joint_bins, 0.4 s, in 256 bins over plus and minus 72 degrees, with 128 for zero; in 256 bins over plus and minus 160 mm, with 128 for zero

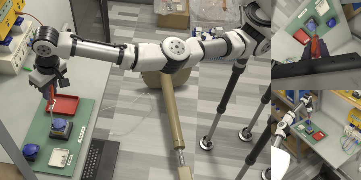R joints -15 100 74 31 -80 -97 36, 969 -2 261, 16 -2 -99, 77 62 11, 22. Torso joints 680. Base. Camera 883 662 1066, -18 -59 -79, -96 29 0

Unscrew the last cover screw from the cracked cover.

127 129 132 129 124 128 211 0 128 128 128 128
